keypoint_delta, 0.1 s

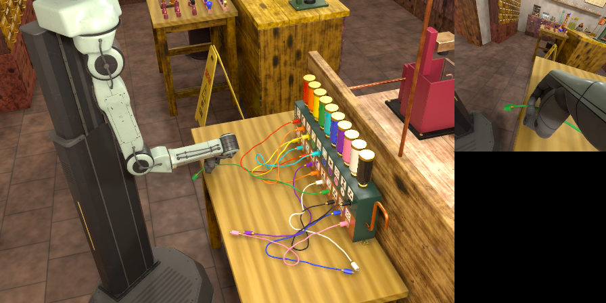R -171 1321 1599, -34 94 -3, -8 0 100, 0, tips 22 45 128, 25 61 131, 9 54 76, -14 51 67. Base. Camera 1331, -4 61 79, 100 6 0

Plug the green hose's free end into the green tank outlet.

R508474503496499506499499506t503518491i504483488m500501499r500501500 B500500500
